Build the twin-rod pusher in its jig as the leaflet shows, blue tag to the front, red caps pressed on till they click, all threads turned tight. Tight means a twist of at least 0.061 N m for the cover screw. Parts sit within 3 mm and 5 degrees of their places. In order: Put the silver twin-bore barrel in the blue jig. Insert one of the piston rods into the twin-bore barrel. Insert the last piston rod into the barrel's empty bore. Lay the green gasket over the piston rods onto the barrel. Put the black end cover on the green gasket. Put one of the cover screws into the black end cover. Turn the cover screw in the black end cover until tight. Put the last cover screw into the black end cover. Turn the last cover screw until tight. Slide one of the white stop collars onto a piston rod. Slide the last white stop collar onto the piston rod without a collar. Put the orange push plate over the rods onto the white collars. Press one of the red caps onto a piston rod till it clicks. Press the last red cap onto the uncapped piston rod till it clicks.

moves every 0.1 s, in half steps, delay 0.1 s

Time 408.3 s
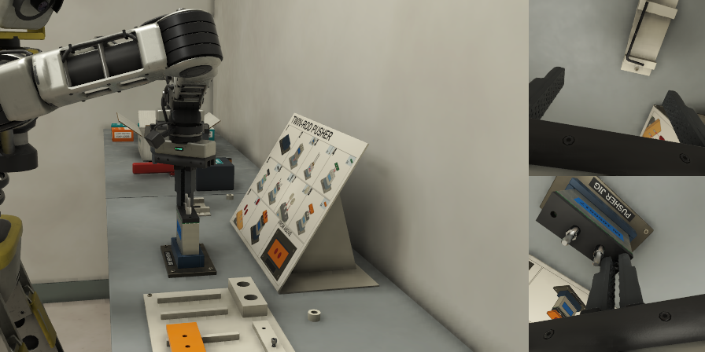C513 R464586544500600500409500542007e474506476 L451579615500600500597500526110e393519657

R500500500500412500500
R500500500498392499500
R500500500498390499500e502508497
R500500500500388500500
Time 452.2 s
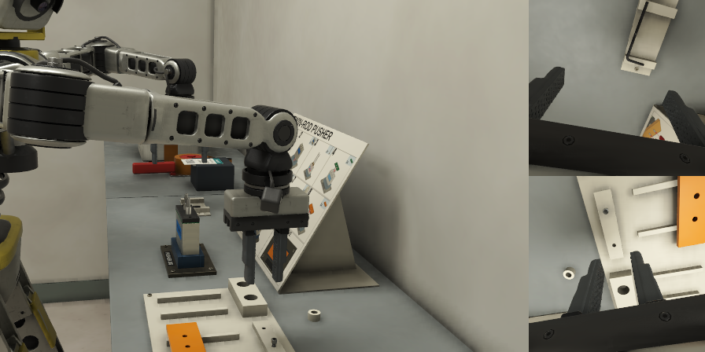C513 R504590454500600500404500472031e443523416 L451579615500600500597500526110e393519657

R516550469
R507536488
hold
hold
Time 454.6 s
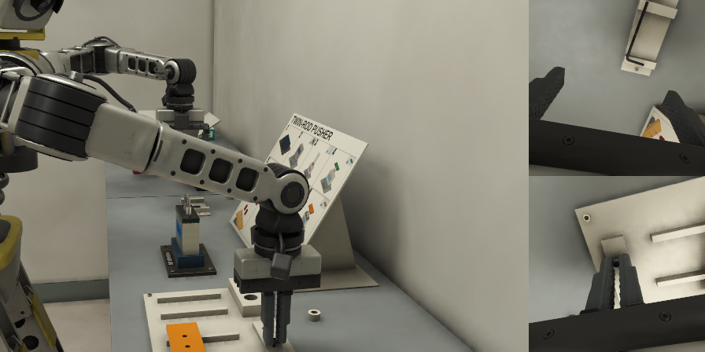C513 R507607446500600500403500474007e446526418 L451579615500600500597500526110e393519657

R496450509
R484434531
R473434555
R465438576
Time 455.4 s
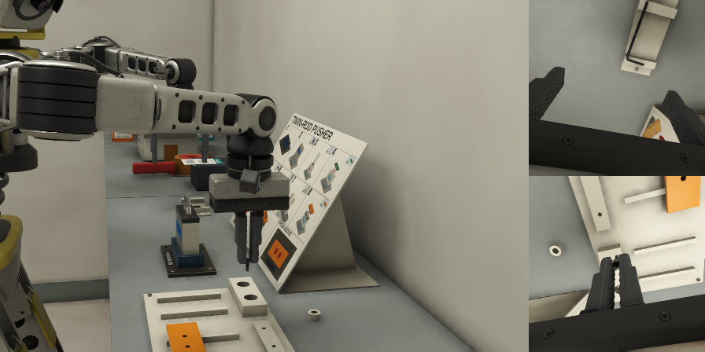C513 R495584470501600500403501474007e445521418 L451579615500600500597500526110e393519657

R448470604
R449472607
R448476608
R448480608e552466567
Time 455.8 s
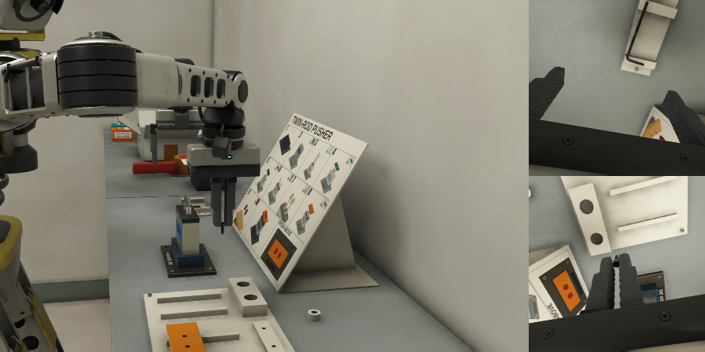C513 R484578493500600499403500474007e454516426 L451579615500600500597500526110e393519657

R449484607e550464576
R451490601
R454500593
R463512575
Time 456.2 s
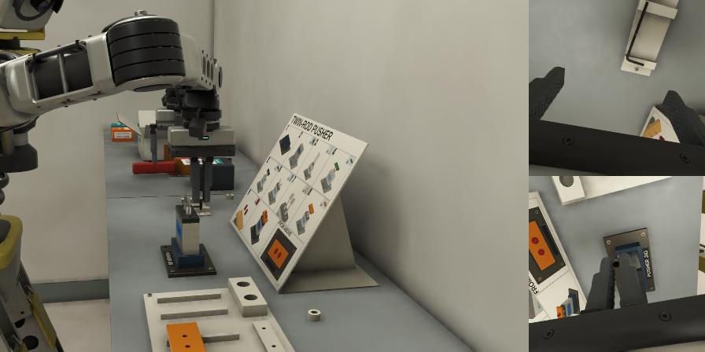C513 R473575515500600499403500474007e465509442 L451579615500600500597500526110e393519657

R476522555
R487528530
R494530511
R499520502
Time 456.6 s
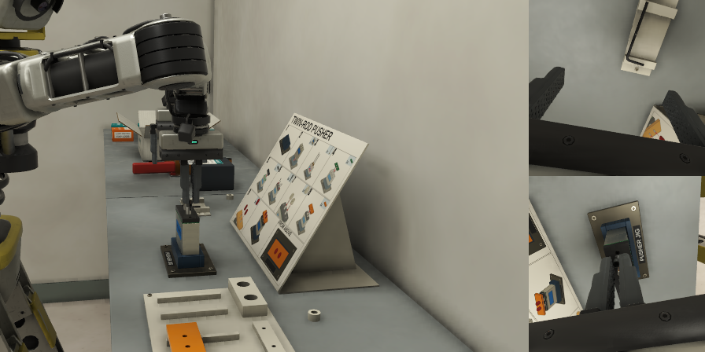C513 R468580525500600500403500474007e470509455 L451579615500600500597500526110e393519657

R500508500
hold
hold
R501500498
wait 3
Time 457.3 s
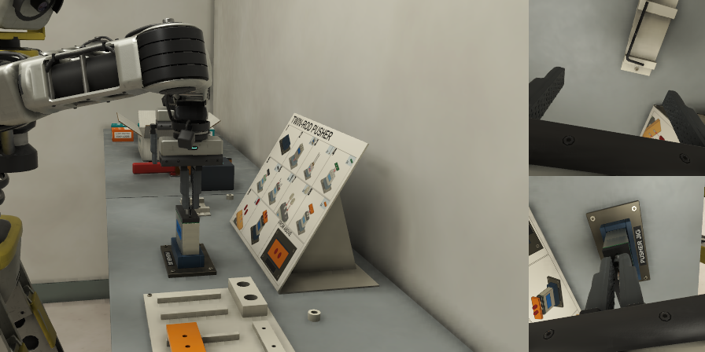C513 R468582525500600500403500474007e471511455 L451579615500600500597500526110e393519657

R500502500
R502506501
R500510500
R499512502
R497512500
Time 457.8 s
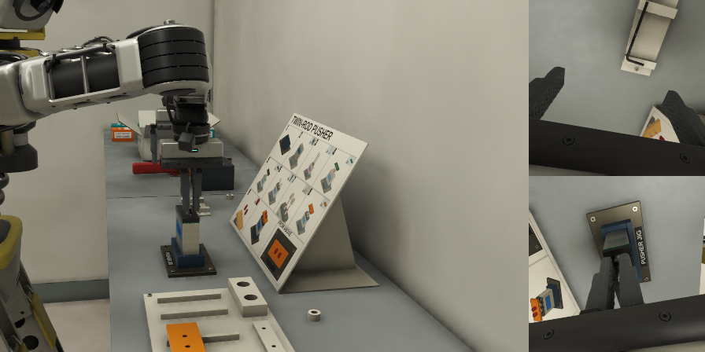C513 R469583525500600500403500474007e471511455 L451579615500600500597500526110e393519657

R498512499
R500510500
R500506500
R500500500
hold
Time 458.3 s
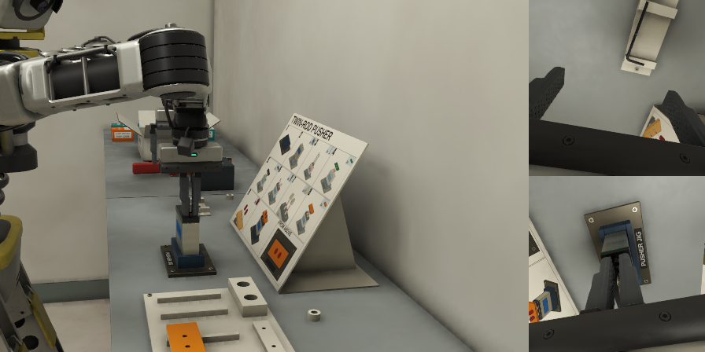C513 R468585525500600500403500474007e471512456 L451579615500600500597500526110e393519657

hold
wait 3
R500500500500500500510
R500500500500500500505
hold
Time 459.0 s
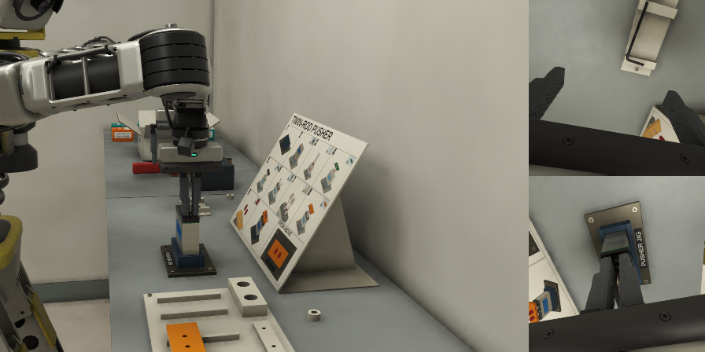C513 R468585525500600500403500474016e471512455 L451579615500600500597500526110e393519657

hold
R500502500
R500506500
R500506500500476500500
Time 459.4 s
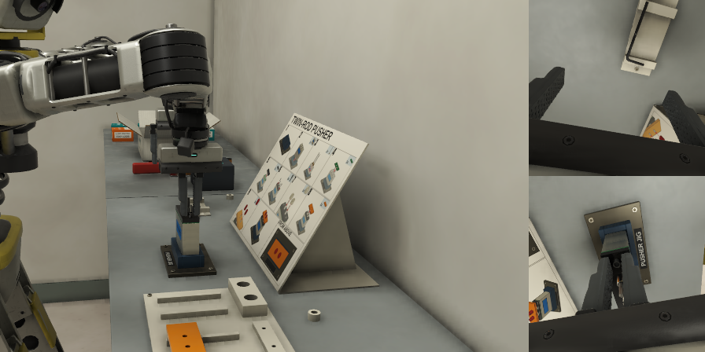C513 R468585525500600500403500474012e471512455 L451579615500600500597500526110e393519657

R500502500500432500500
R500500500500400500500
R500500500500390500500e500502500
R500500500500438500488
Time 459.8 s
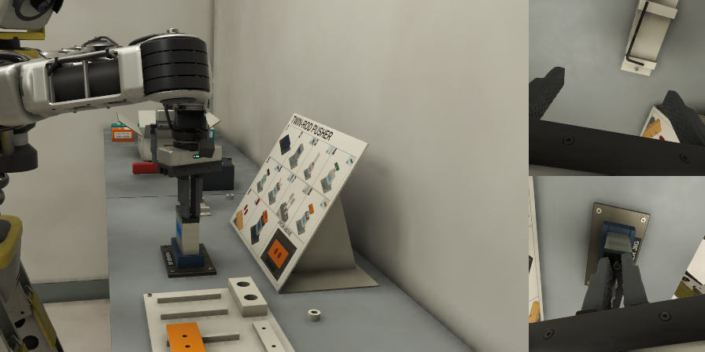C513 R468586525500600500430500429012e472514455 L451579615500600500597500526110e393519657

R500500500500526500500
R500500500500588500500
R500500500500608500500
R500500500500610500500e499490502
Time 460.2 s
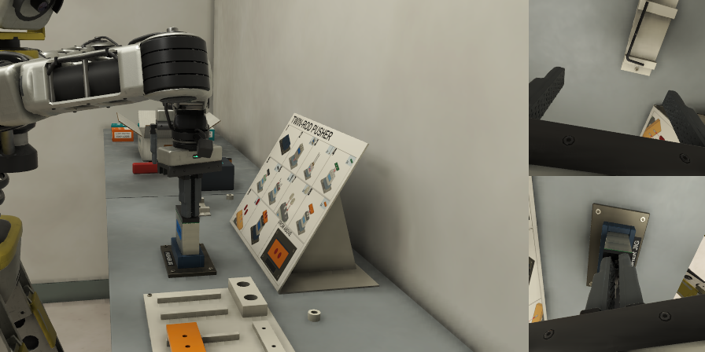C513 R468586525500600500415500447007e472514455 L451579615500600500597500526110e393519657

R500500500500612500500
R500500500500612500500
R500500500500610500500
R500500500500562500510
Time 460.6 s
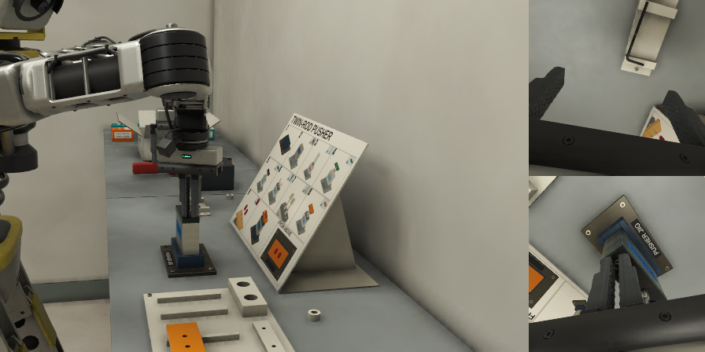C513 R468586525500600500404500527007e471512456 L451579615500600500597500526110e393519657

R500500500500474500506e500498500
R500500500500412500500
R500500500500392500500
R500500500500390500500e500504497
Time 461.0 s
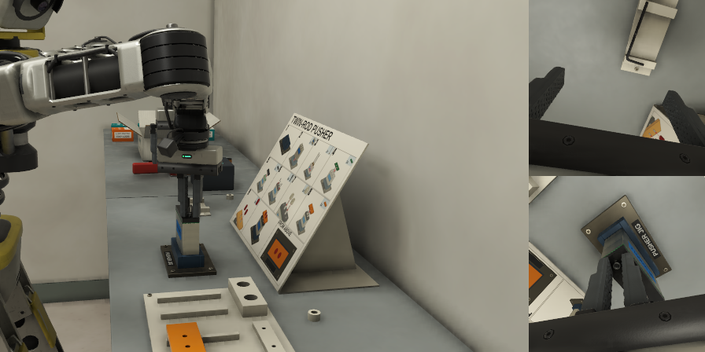C513 R468586525500600500400500503013e472512456 L451579615500600500597500526110e393519657

R500500500500388500500
R500500500500388500500
R500500500500390500500
R500502500500438500487
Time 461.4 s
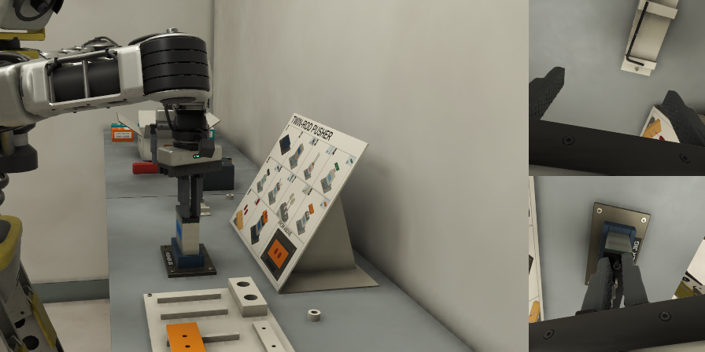C513 R468586525500600500430500429013e472514455 L451579615500600500597500526110e393519657

R500500500500524500500e499490504
R500500500500588500500
R500500500500610500500
R500500500500612500500
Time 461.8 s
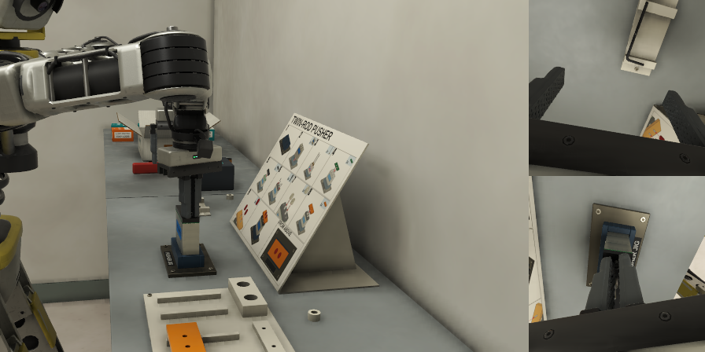C513 R468586525500600500415500447007e472513455 L451579615500600500597500526110e393519657

R500500500500610500500
R500500500502610501500e498488503
R500500500502610501500
R500500500500562500510
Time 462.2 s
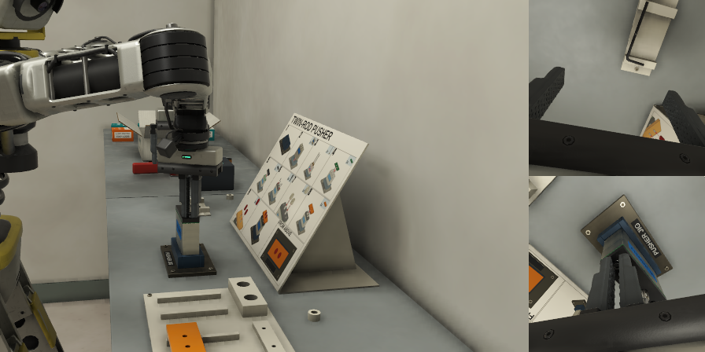C513 R468586525500600500403500526007e471512456 L451579615500600500597500526110e393519657

R500500500500476500505
R500500500500412500500
R500500500500392500500
R500500500500390500500
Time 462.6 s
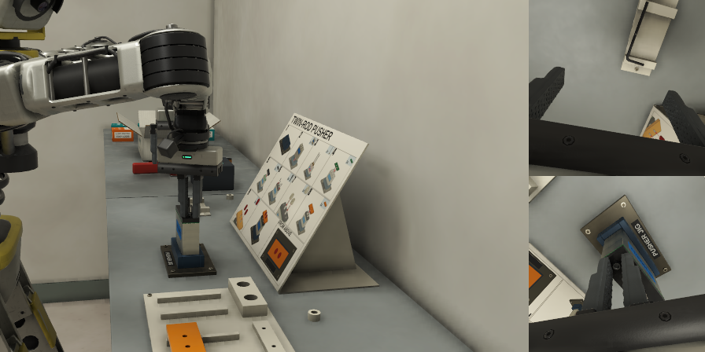C513 R468586525500600500400500503012e471513455 L451579615500600500597500526110e393519657

R500500500500390500500e500502500
R500500500500388500500
R500498500500388500500
R500500500500438500488
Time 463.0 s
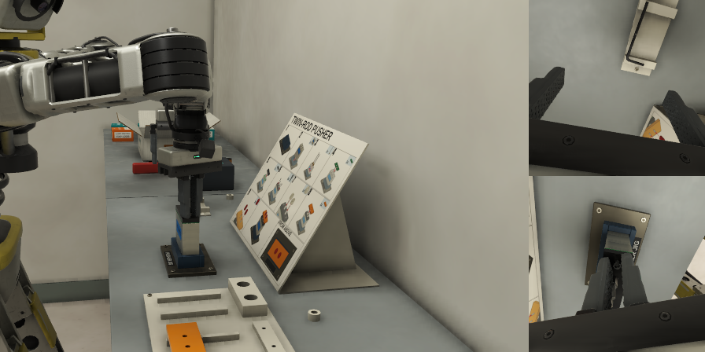C513 R468586525500600500430500429012e472514455 L451579615500600500597500526110e393519657

R500500500500526500500
R500500500500588500500e499490502
R500500500500608500500
R500500500500610500500
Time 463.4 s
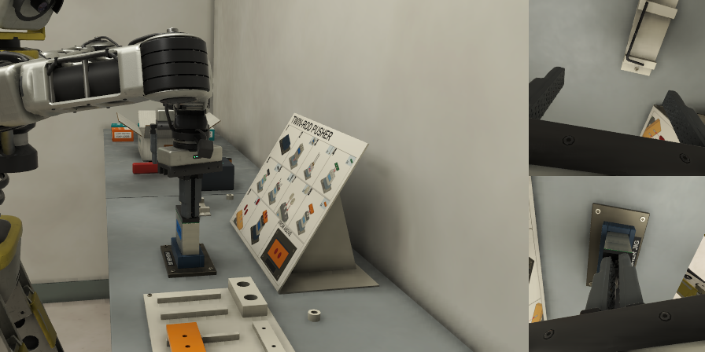C513 R468586525500600500415500447007e472514455 L451579615500600500597500526110e393519657

R500500500500612500500
R500500500500612500500e499490504
R500500500500610500500
R500500500500562500510
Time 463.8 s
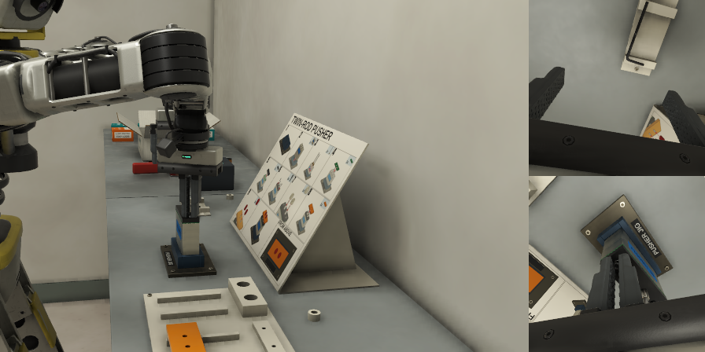C513 R468586525500600500404500526007e471513456 L451579615500600500597500526110e393519657

R500500500500474500506
R500500500500412500500
R500500500500392500500e500504500
R500500500500390500500
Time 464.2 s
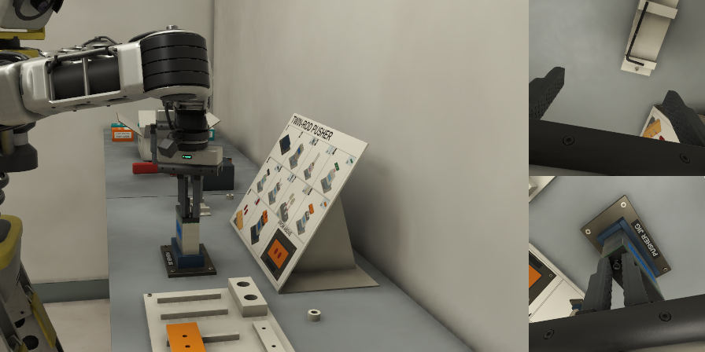C513 R468586525500600500400500503013e472513455 L451579615500600500597500526110e393519657

R500500500500388500500
R500500500500388500500
R500500500500390500500e500500500
R500500500500438500487
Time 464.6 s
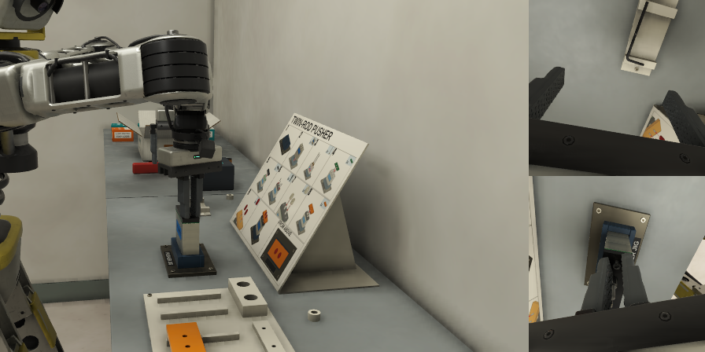C513 R468586525500600500430500429013e472514455 L451579615500600500597500526110e393519657

R500500500500526500500
R500500500500588500500
R500500500500608500500
R500500500500610500500e499492504
